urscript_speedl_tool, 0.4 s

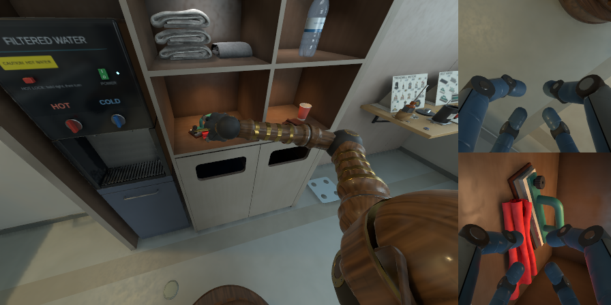R -72 406 681, -25 49 83, 58 -62 53, 50, tips 0 -35 179, 35 0 179, 0 35 179, -35 0 179. L -553 652 -302, 0 100 0, 96 0 29, 40, tips 0 30 179, 30 0 179, 0 -29 179, -30 0 179. Base. Head -17 40. Camera 1428, 0 65 76, 100 0 0

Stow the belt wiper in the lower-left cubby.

speedl(in_tool([-0.071, -0.075, -0.187, 0.00, 0.00, 0.00]), a=5) # right
rq_move(189) # right
set_thumb([0.000, 0.000, 0.000]) # right
set_index([0.000, 0.000, 0.000]) # right
set_middle([0.000, 0.000, 0.000]) # right
set_ring([0.000, 0.000, 0.000]) # right
speedl(in_tool([0.000, 0.000, 0.000, 0.00, 0.00, 0.00]), a=5) # left
rq_move(203) # left
set_thumb([0.000, 0.000, 0.000]) # left
set_index([0.000, 0.000, 0.000]) # left
set_middle([0.000, 0.000, 0.000]) # left
set_ring([0.000, 0.000, 0.000]) # left
set_base([0.000, 0.000, 0.000])
set_head([0.00, 0.00])
